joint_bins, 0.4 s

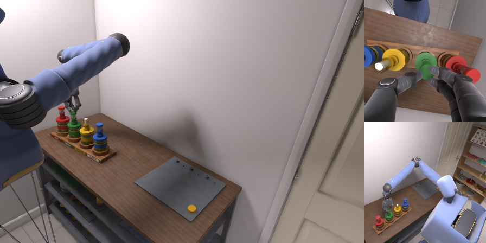R joints 109 1 -107 103 -68 14 103, 626 211 268, 0 3 -100, 1 100 3, 13, tips 0 -18 176, 15 18 178, -15 17 178. Torso joints 800. Base. Camera -346 -1066 951, 82 38 -44, 46 -88 10

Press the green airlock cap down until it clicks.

126 127 125 128 131 126 128 14 128 131 127 128 126 127 128 126 127 128 128 128 128
